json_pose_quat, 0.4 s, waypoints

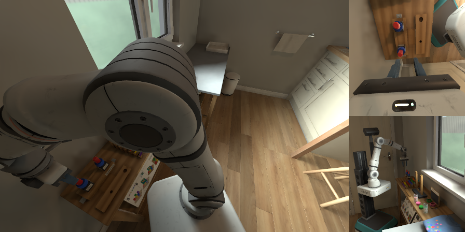R 217 446 197, 0 0 -100, -62 -79 0, 36. Base. Camera 0 127 643, 65 -20 -73, -29 -96 0
{"arm": {"position": [0.217, 0.446, 0.197], "rotation": [0.001, -0.945, 0.328, -0.001], "gripper": 0.036}, "base": [0.000, 0.000, 0.000]}

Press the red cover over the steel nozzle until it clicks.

{"done": true}
